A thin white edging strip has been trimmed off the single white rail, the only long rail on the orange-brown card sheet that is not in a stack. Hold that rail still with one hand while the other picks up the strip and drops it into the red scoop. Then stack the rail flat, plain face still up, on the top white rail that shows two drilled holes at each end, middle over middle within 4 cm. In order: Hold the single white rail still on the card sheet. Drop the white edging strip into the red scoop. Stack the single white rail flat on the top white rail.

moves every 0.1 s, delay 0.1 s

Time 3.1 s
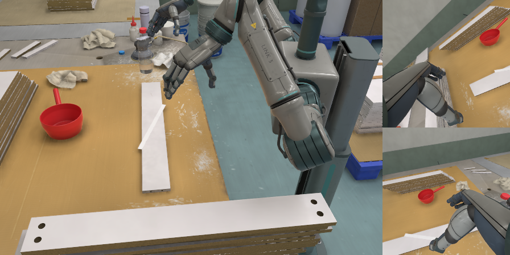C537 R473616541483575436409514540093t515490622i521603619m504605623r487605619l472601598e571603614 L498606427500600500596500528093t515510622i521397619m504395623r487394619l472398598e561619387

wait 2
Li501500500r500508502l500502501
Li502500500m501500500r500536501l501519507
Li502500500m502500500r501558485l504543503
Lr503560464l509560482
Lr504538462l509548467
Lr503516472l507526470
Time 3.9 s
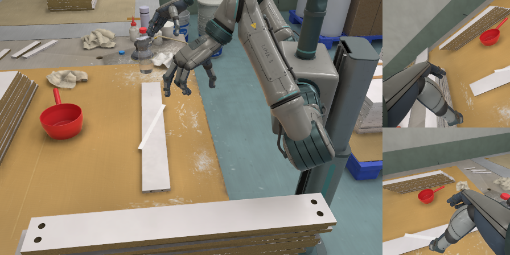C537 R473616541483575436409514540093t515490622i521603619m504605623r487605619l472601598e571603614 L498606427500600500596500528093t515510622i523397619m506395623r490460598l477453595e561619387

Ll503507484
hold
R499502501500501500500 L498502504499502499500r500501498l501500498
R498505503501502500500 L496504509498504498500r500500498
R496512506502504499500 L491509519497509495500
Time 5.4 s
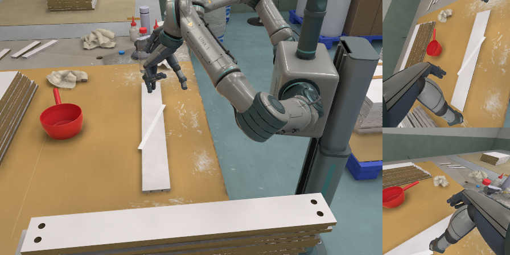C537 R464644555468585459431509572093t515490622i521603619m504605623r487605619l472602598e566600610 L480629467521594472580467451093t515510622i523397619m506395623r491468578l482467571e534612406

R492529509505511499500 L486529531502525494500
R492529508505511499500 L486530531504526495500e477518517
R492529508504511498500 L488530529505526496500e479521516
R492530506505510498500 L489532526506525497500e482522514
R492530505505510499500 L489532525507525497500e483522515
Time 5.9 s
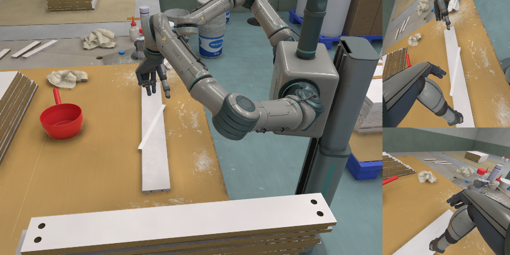C537 R459661560464589474448504585093t515490622i521603619m504605623r487605619l472602598e557599603 L473646484516593468543464417093t515510622i523397619m506395623r491468578l482467571e522622415

R493530503505511499500 L490533523509525498500e485525513
R493531502505511498500 L491535522510525499500e487528512
R494530501505510498500 L491537520511524500500
R494528500504510499500 L491538519513524500500
R496521500503508499500 L493537516514522501500
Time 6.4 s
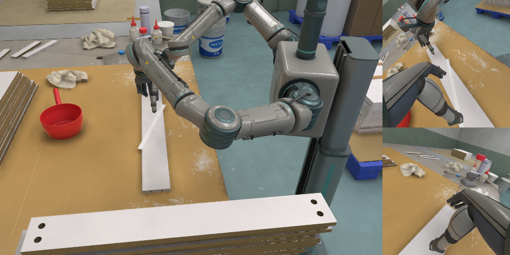C537 R455677562462592490465496594093t515490622i521603619m504605623r487605619l472602598e544602592 L467665497506598480499480402093t515510622i523397619m506395623r491468578l482467571e515636422

R497514500502505499500 L494537514514520502500e497530506
R499507500502502500500 L496530510511515502500e499527505
R500503500 L498520506508509502500
R500500500500500500500 L499510503504505502500
hold
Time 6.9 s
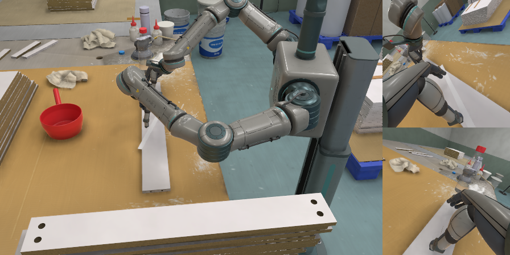C537 R454683562462593495471493596093t515490622i521603619m504605623r487605619l472602598e541603589 L464680503500600500471500404093t515510622i523397619m506395623r491468578l482467571e515648424

L500500500500500500500
hold
hold
R501501500 L500501500
R501504500 L501504501
R501507500 L502508501
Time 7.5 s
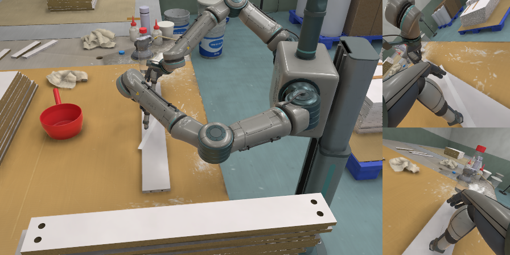C537 R454684562462593495471494596093t515490622i521603619m504605623r487605619l472602598e541604589 L464681503500600500471500404093t515510622i523397619m506395623r491468578l482467571e515648424

R501510500 L502511501
R501510500 L502511501
R501509500 L502510501
R500506500 L501509500
L500508500
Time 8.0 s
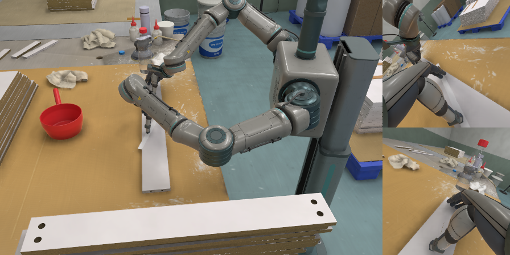C537 R455687562462592495471494596093t516490622i521603619m504605623r487605619l472602598e540605589 L465687504500600500471500404093t515510622i523397619m506395623r491468578l482467571e515650424

L499505500
hold
R500504500t498500500
hold
Lt500499500i500501500m500502500
Rt497500500 L499504500t500495500i500504501m500505500
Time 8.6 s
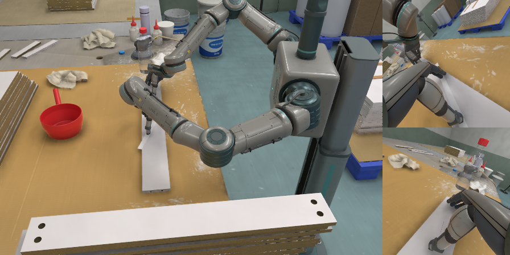C537 R455687562462592494471495596093t517490622i521603619m504605623r488606619l472602598e540605590 L465687504500600501471501404093t515510622i523397619m506395623r491468578l482467571e515650423

Lm500506500
Rt496500500 Lt500494500m500506500
Lt500494500i500507502m500507500
Lt500494500i500518503m500507501
R499504500t495500500 Lt500494501i500518503m500507501
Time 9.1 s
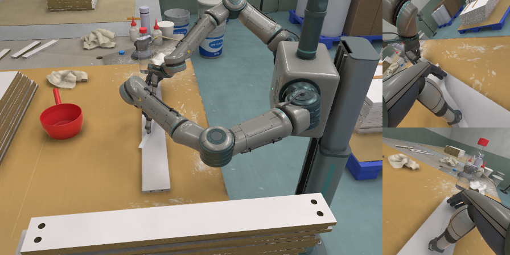C537 R455687562462592494471495596093t517490622i521603619m504605623r488606619l472602598e540605590 L465687504499600500471500404084t515504622i523407622m506401622r491468578l482467571e515650424

Lt500495500m500507501
Rt495500499 L499504499t500495500i500506500
L499504499i500501500m500506500
Rt495500499 Lt500495500i500501500m500505500
Lt500495500i500503500m500505500
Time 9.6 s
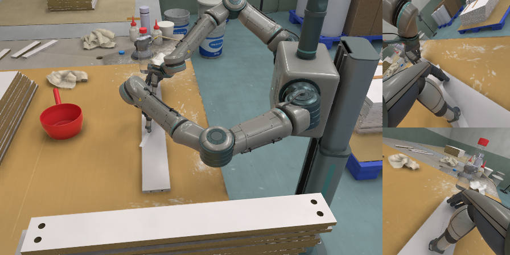C537 R455687562462592494471495596093t516490622i521603619m504605623r488606619l472602598e540605589 L465687504500600500471500404070t515499622i523420623m506408623r491468578l482467571e515650423

Rt495500500 Lt500495500i500502500m500506500
Lt500495500i500502500
Rt494500500 Lt500495500i500505500m500505500
Lt500495500m500505501
Lt500494500i500508500m500505501
